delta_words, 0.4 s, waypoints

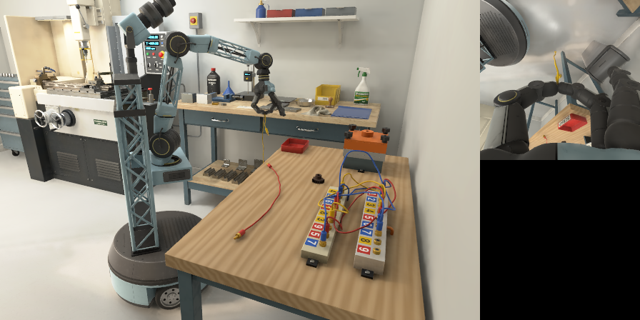R 141 376 1751, 6 98 -16, 99 -5 9, 0, tips 0 -15 158, 30 95 177, 0 5 162, -30 94 177. Base. Camera 1350, 0 35 94, 100 0 0

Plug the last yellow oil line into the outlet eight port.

R up 94t500505497i500499500m500489493r500500500 B500500500
